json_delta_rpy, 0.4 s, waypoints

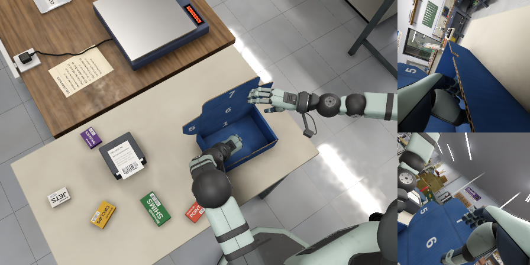R 546 -66 240, 46 49 -74, 42 62 67, 71, tips 13 -2 105, 17 81 106, 4 81 105, -10 82 102. L 518 22 18, 25 -8 -97, -14 98 -11, 30, tips 12 -18 104, 18 -61 106, 4 -60 105, -10 -61 102. Base. Camera 211 340 1210, 32 -19 -93, -45 -89 3

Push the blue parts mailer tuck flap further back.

{"right": {"position": {"x": 2.0, "y": 2.0, "z": 3.8}, "rotation": {"roll": 1.1, "pitch": -0.3, "yaw": -1.4}, "grip": 0.85, "thumb": {"thumb_x": 11.5, "thumb_y": 7.5, "thumb_z": 0.5}, "index": {"index_x": 0.5, "index_y": 4.0, "index_z": -1.5}, "middle": {"middle_x": 0.0, "middle_y": 2.4, "middle_z": 0.0}, "ring": {"ring_x": 0.0, "ring_y": 0.1, "ring_z": 0.0}}, "left": {"position": {"x": -1.6, "y": 1.0, "z": -17.6}, "rotation": {"roll": -0.8, "pitch": 0.8, "yaw": -0.2}, "grip": 0.39, "thumb": {"thumb_x": 8.3, "thumb_y": 1.5, "thumb_z": 1.1}, "index": {"index_x": 0.0, "index_y": 0.1, "index_z": 0.0}, "middle": {"middle_x": 0.0, "middle_y": -0.2, "middle_z": 0.1}, "ring": {"ring_x": 0.0, "ring_y": 0.4, "ring_z": 0.0}}}
